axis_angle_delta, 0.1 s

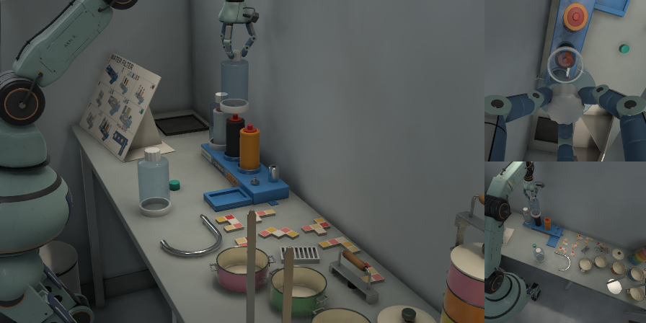R 598 61 373, 0 1 -100, -97 26 0, 33, tips 0 -24 146, 21 13 146, -21 12 146. Base. Camera -88 -1579 777, 37 85 -39, 92 -39 1

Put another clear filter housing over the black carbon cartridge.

position: 0.0 0.0 -0.7; rotation: 0.27 -0.89 -0.35 0.1; gripper: 1.8; thumb: 0.0 2.0 -0.9; index: -2.6 -1.3 -1.5; middle: 2.6 -1.5 -1.5
